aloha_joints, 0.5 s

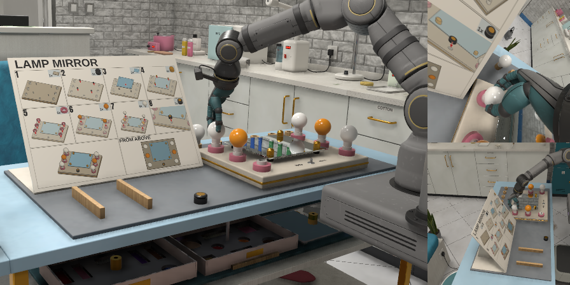R joints -3 39 32 80 -44 57 70, 545 193 940, -24 11 -96, 90 -36 -26, 34, tips 13 15 104, 20 61 105, 5 62 105. Torso joints 539. Base. Camera -549 951 1234, 80 -55 -24, -56 -83 4
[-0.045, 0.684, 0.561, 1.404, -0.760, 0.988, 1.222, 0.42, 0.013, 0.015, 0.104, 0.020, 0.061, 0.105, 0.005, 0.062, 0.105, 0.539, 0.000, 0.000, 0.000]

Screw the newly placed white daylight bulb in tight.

[-0.227, 0.760, 0.406, 1.222, -0.698, 1.281, 1.800, 0.24, 0.014, 0.032, 0.100, 0.019, 0.050, 0.102, 0.005, 0.051, 0.102, 0.539, 0.000, 0.000, 0.000]
